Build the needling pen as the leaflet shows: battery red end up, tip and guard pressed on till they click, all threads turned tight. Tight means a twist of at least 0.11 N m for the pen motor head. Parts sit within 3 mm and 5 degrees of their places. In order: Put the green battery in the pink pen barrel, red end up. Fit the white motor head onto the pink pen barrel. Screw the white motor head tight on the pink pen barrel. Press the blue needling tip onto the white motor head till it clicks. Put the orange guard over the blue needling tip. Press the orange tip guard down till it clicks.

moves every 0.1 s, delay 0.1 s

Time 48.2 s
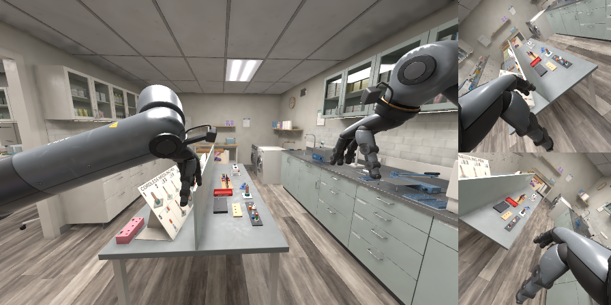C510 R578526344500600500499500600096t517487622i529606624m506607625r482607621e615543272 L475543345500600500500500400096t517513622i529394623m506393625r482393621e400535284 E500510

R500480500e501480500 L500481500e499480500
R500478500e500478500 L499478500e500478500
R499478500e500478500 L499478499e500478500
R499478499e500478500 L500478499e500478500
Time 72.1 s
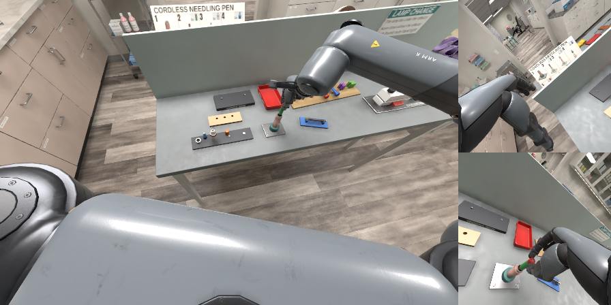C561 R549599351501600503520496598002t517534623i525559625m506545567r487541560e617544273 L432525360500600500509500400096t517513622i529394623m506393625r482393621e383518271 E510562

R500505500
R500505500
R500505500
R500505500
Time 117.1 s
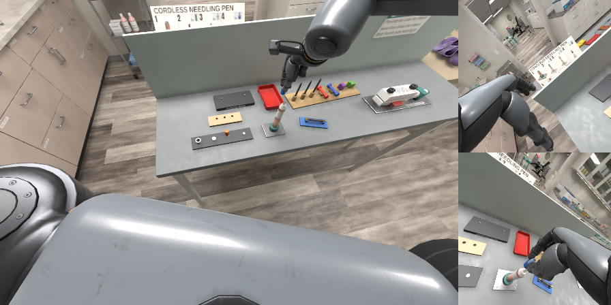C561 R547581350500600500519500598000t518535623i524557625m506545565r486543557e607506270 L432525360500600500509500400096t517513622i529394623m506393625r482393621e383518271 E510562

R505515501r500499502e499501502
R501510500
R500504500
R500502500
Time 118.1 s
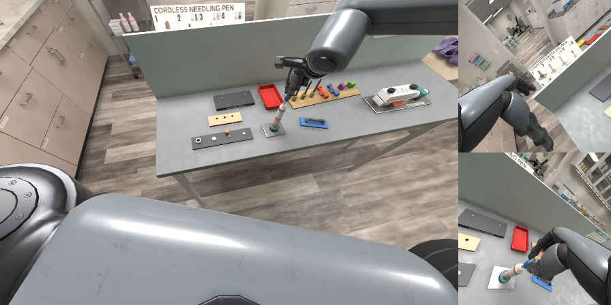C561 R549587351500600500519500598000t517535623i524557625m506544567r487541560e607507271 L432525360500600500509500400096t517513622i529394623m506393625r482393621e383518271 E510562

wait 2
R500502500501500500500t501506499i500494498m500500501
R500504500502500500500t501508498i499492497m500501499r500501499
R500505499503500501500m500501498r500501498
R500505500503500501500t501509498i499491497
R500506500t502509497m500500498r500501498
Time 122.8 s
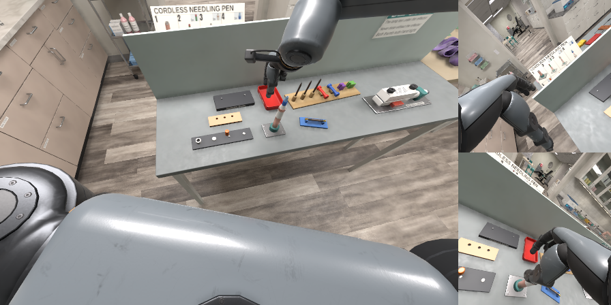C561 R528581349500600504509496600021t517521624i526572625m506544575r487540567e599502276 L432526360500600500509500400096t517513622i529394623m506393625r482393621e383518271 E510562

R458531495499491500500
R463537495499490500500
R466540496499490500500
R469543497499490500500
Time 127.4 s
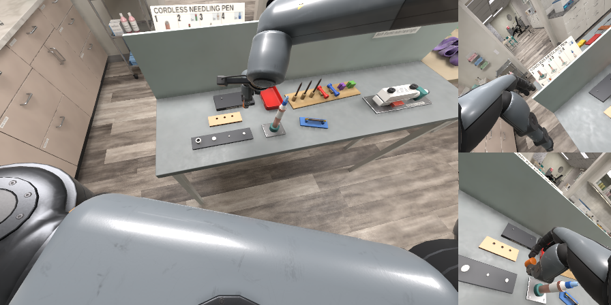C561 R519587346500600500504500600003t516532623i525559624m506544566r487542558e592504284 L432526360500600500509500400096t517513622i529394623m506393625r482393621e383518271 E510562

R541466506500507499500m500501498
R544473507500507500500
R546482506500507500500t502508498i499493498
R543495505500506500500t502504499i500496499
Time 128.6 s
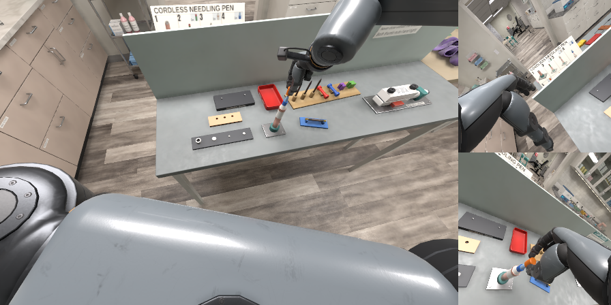C561 R549582351500600501519499598004t517531623i525560625m506544567r487541559e608506269 L432525360500600500509500400096t517513622i529394623m506393625r482393621e383518271 E510562

R500500500
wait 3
R501502500
R501504500502500500500
R500504500
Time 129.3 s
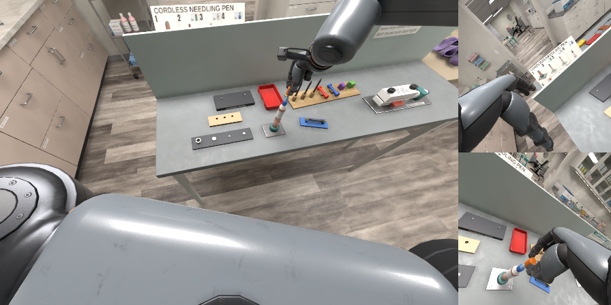C561 R550583351500600501519499598004t517531623i525560625m506544567r487541559e608506269 L432526360500600500509500400096t517513622i529394623m506393625r482393621e383518271 E510562

R500504500502500499500
R500506500
R500508500
R500508500
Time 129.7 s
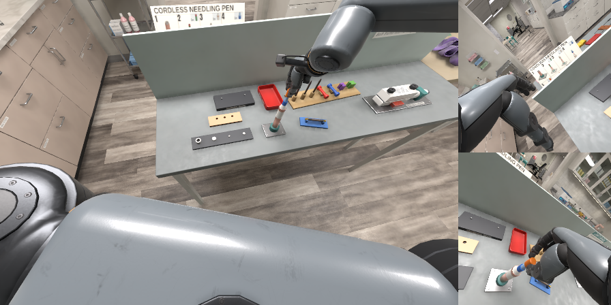C561 R550585351501600503519496598004t517531623i525560625m506544567r487541559e608507270 L432526360500600500509500400096t517513622i529394623m506393625r482393621e383518271 E510562

R500508500
R500507500
R500506500
R500504500
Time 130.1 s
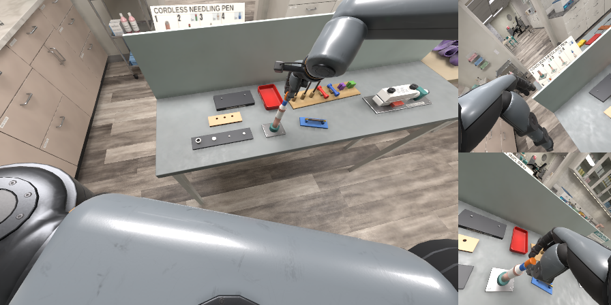C561 R550588351501600503519497598004t517531623i525560625m506544567r487541559e608508271 L432526360500600500509500400096t517513622i529394623m506393625r482393621e383518271 E510562

R500503500t500503499i500497499r500500501
Rt500501500i500499500
Rt500499500i500501500r500500499
R500500500500499500500i500502500r500500499
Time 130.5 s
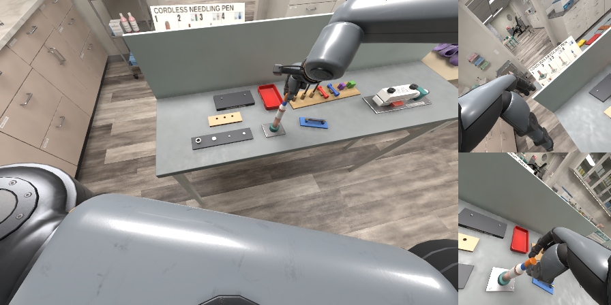C561 R549589351501600503519497598005t517531623i525560625m506544567r487541560e608508271 L432526360500600500509500400096t517513622i529394623m506393625r482393621e383518271 E510562

Rt500498500i500502500
R500498499t500497500i500503500
R500495499t500494500i500506500m500500501r500500501
R500492500t500496500m500500504r500499504
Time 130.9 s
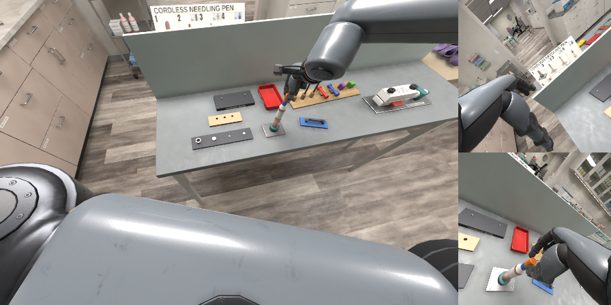C561 R550589351501600503518497598009t517528623i525563625m506544567r487541559e608508271 L432526360500600500509500400096t517513622i529394623m506393625r482393621e383518271 E510562

R500490500499501501500m500500506r500499505
R500488499i500502500m500500505r500499505
R501488498499500500500m500500504r500500504
R501492494499500500500
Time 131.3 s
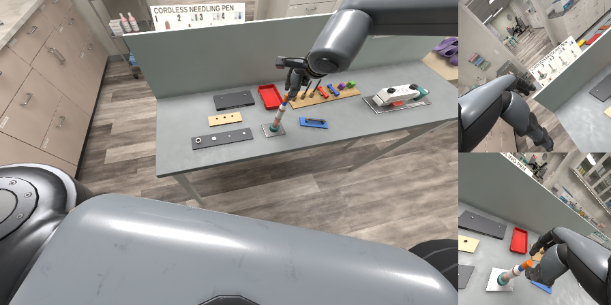C561 R549584351501600502518498598014t517525623i525568625m506544573r487540564e609507269 L432526360500600500509500400096t517513622i529394623m506393625r482393621e383518271 E510562

R501496490498500501500
R501499489r500500501
R501500491
R501501493499501500500
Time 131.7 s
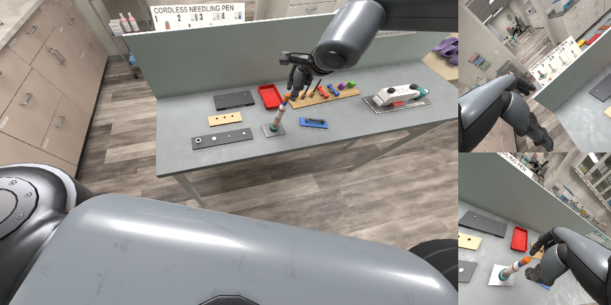C561 R550583347500600500518500598015t517525623i525568625m506544575r487540566e610507266 L432526360500600500509500400096t517513622i529394623m506393625r482393621e383518271 E510562

R501501496
R500500498
hold
hold
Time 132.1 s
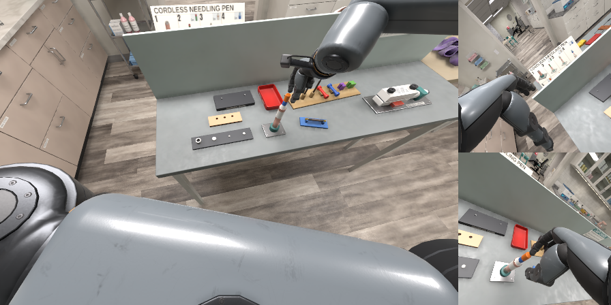C561 R550583345500600500519500598015t517525623i525568625m506544575r487540567e611507266 L432526360500600500509500400096t517513622i529394623m506393625r482393621e383518271 E510562

hold
R500503500
R500506501
R500507501
R500507500
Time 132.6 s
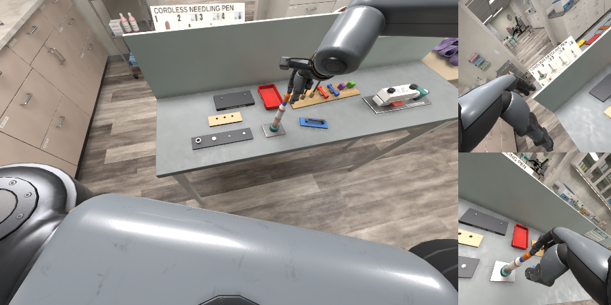C561 R550585346500600500519500598015t517525623i525568625m506544575r487540567e610507267 L432526360500600500509500400096t517513622i529394623m506393625r482393621e383518271 E510562

R500508499e498499502
R500509499
R501511499
R502513499
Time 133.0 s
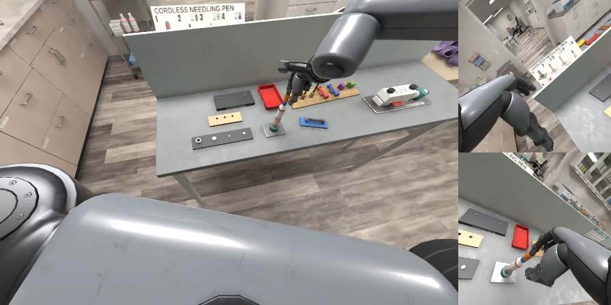C561 R550586346500600501519499598014t517525623i525567624m506544575r487540567e610507268 L432525360500600500509500400096t517513622i529394623m506393625r482393621e384518271 E510562

R502515499i500502501
R502516499
R501516498i500504502
R501517498i500505502
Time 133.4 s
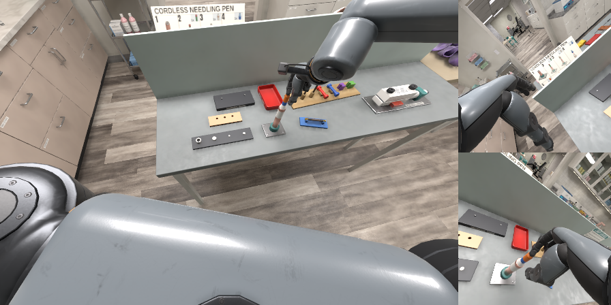C561 R550586347499600503519497598013t517525623i525565624m506544575r487540567e610507268 L432525360500600500509500400096t517513622i529394623m506393625r482393621e384518272 E510562

Ri500506502
Ri501507502
Ri501507503
Ri501508503
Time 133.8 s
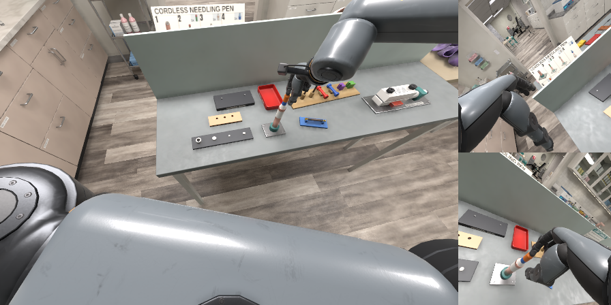C561 R550586347499600503519497598013t517525623i525565624m506544575r487540567e610507268 L432525360500600500509500400096t517513622i529394623m506393625r482393621e384518272 E510562

hold
R502513498i501509503
R502508499
R501501500i501508502
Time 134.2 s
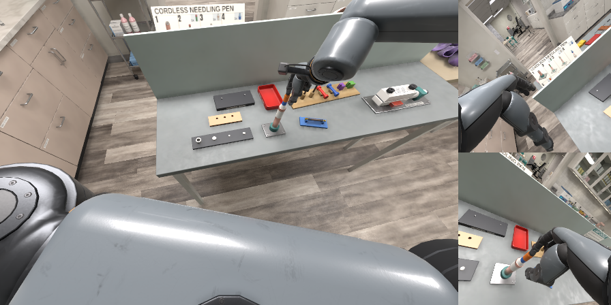C561 R550586346499600502519498598015t517525623i525568626m506544575r487540567e610507267 L432525360500600500509500400096t517513622i529394623m506393625r482393621e384518272 E510562

R501493500
R501480499
R500470493t500499501i500498499
R501469476t500493500i500500498
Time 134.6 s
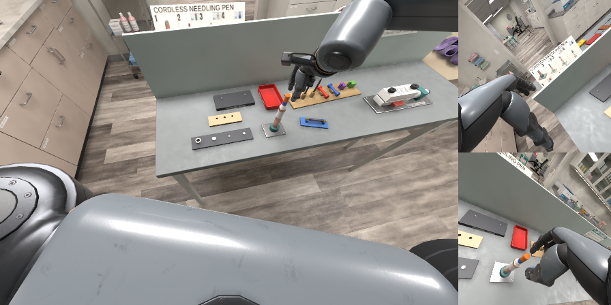C561 R550578344500600500519500598018t517525623i526574627m506544575r487540567e611505263 L432525360500600500509500400096t517513622i529394623m506393625r482393621e383518270 E510562

R502473463t500489500i500505498e511494468
R502482463
R502491471500500500500
R501496481
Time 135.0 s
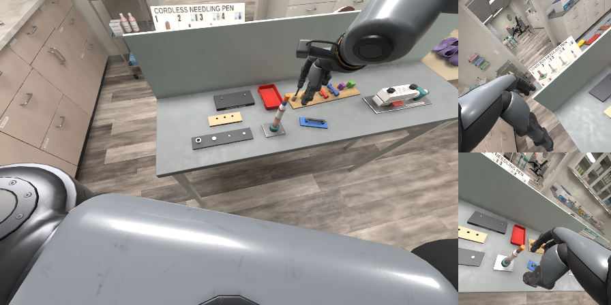C561 R551570330500600501519499598030t517514623i526579625m506544575r487540567e616505251 L432525360500600500509500400096t517513622i529394623m506393625r482393621e383518271 E510562

R501498488
R500499494
hold
hold
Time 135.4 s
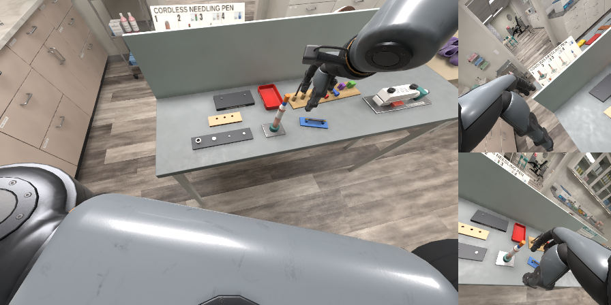C561 R551569327500600500519500598031t517514623i526579625m506544575r487540567e617506248 L432525360500600500509500400096t517513622i529394623m506393625r482393621e383518271 E510562

hold
hold
R500500500
hold
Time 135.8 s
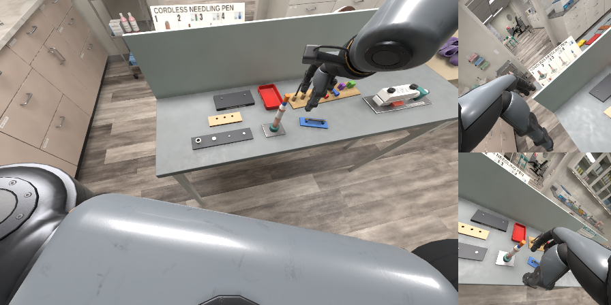C561 R551569327500600500519500598031t517514623i526579625m506544575r487540567e617505248 L432525360500600500509500400096t517513622i529394623m506393625r482393621e383518271 E510562

hold
hold
hold
hold
